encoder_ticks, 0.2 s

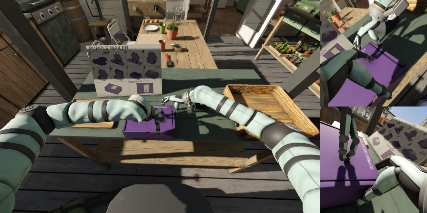R joints 53 39 -52 82 102 -49 -2, 533 -48 57, -14 34 -93, 62 76 19, 81, tips 12 -11 103, 18 78 107, 4 90 105. L joints 66 40 -69 116 69 -82 107, 420 -5 96, -22 -26 -94, -96 24 16, 81, tips 13 10 103, 18 -88 105, 5 -96 104. Torso joints 257. Base. Head 0 45. Camera 132 0 578, 63 0 -78, 0 -100 0
2655,2497,1452,2979,3213,1490,2026,81,12,-11,103,18,78,107,4,90,105,2794,2507,1268,3369,2829,1113,3263,81,13,10,103,18,-88,105,5,-96,104,257,0,0,2048,2047,2556

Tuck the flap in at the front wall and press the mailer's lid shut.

2656,2496,1453,2976,3216,1489,2024,80,12,-10,103,18,88,105,4,89,105,2797,2508,1255,3362,2839,1125,3270,75,12,10,103,18,-90,104,2,-85,106,257,0,0,2048,2049,2556
